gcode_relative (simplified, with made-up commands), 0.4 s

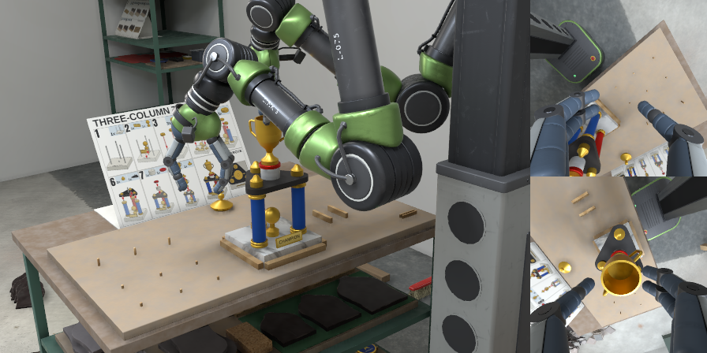R 438 75 326, -1 0 -100, -93 36 1, 66, tips 0 -42 146, 12 41 146, -12 40 147. L 346 296 244, 0 0 -100, 71 70 0, 53, tips 0 36 146, 12 -35 147, -12 -34 147. Base. Camera -659 840 638, 78 -54 -32, -58 -82 -4

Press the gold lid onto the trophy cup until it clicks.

T1 G91 G1 X70.6 Y-10.9 Z3.6 A-0.1 B0.6 C7.4 S65.7
T2 G91 G1 X0.4 Y0.1 Z-0.2 A0.0 B0.0 C0.0 S52.8
